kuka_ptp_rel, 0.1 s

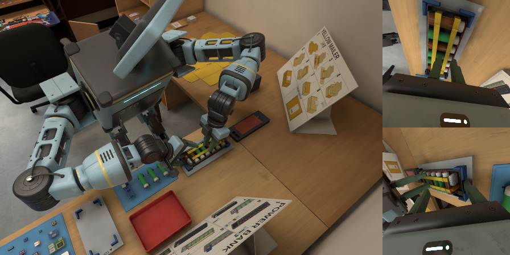R joints 126 38 -93 120 -85 45 -95, 446 1 56, 6 67 -74, -7 -73 -68, 82. L joints 139 35 -101 110 -71 71 -24, 469 85 59, -3 -24 -97, 100 -9 -1, 22. Torso joints 325. Base. Camera 852 -282 802, -51 39 -77, 64 77 -4

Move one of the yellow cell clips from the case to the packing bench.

R: GRIP(80.0)
L: PTP_REL {A1 -0.16, A2 0.08, A3 -0.09, A4 0.07, A5 -0.19, A6 -0.12, A7 -0.02}
